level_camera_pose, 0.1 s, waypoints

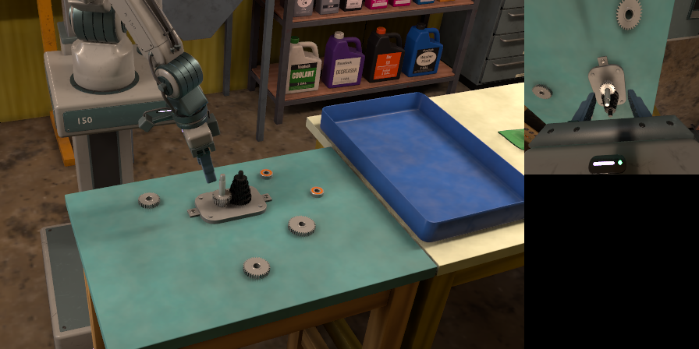R -65 771 1096, 24 97 8, -32 0 95, 59. Base. Camera 1676, 4 58 81, 100 -7 0
R484693524524597508468500595059 B500500500

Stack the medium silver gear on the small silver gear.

R461703525506600502469500595058 B499500500
